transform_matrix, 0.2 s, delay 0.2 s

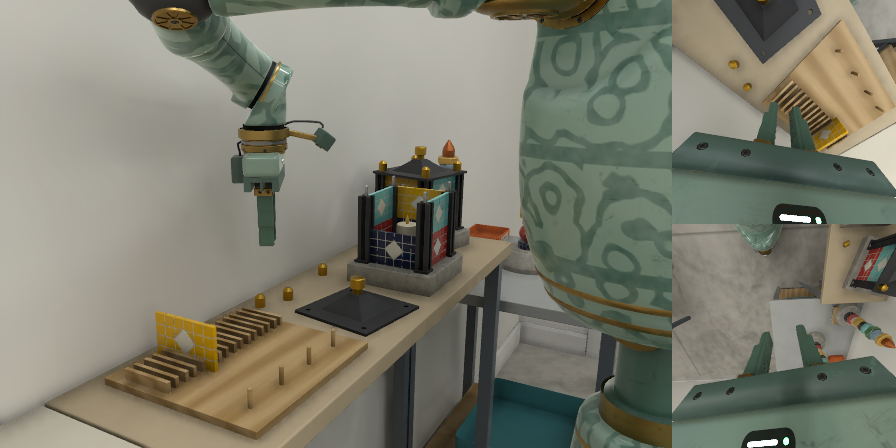R 361 -347 372, 1 0 -100, 78 62 1, 34. L 400 330 142, 0 -1 -100, -86 52 0, 18. Base. Camera -383 701 379, 82 -51 -25, -53 -85 0
right matrix: -0.625 0.781 0.013 0.361 0.781 0.625 0.002 -0.347 -0.006 0.011 -1.000 0.372; gripper: 0.034
left matrix: -0.516 -0.856 -0.001 0.400 -0.856 0.516 -0.011 0.330 0.010 -0.004 -1.000 0.142; gripper: 0.018
base: 0.000 0.000 0.000

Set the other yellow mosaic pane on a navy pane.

left matrix: -0.752 -0.659 -0.011 0.362 -0.659 0.752 -0.008 0.416 0.014 0.001 -1.000 0.121
base: 0.000 0.000 -0.001
